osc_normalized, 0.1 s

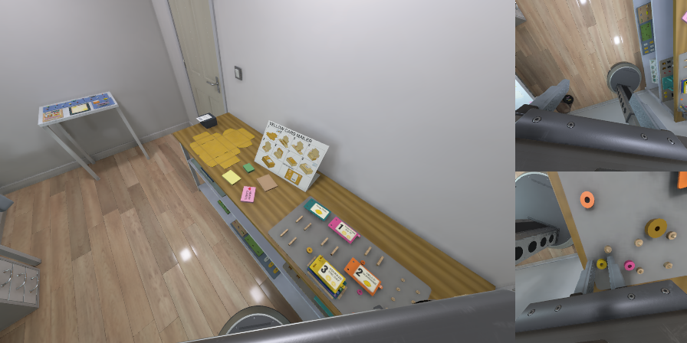R 61 -411 22, 0 0 -100, 55 -84 0, 24. L 349 468 570, 0 0 -100, 0 -100 0, 110. Base. Head -7 46. Camera 130 -10 819, 69 -9 -72, -12 -99 0

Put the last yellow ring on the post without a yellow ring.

[0.000, 0.001, -0.003, 0.000, 0.000, 0.000, 0.81, 0.000, 0.000, 0.000, 0.000, 0.000, 0.000, -1.00, 0.000, 0.000, 0.000, 0.000, 0.000]
